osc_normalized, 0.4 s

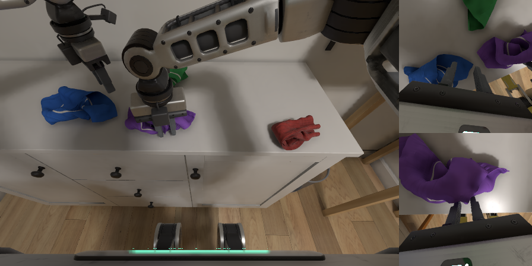R 372 87 823, 0 0 -100, 19 -98 0, 22. L 480 254 893, 0 0 -100, -72 -69 0, 40. Base. Head 0 54. Camera 113 0 1175, 58 0 -81, 0 -100 0

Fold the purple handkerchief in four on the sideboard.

[0.000, 0.000, 0.000, 0.000, 0.000, 0.000, 0.77, 0.000, 0.000, 0.000, 0.000, 0.000, 0.000, 0.27, 0.000, 0.000, 0.000, 0.000, 0.000]
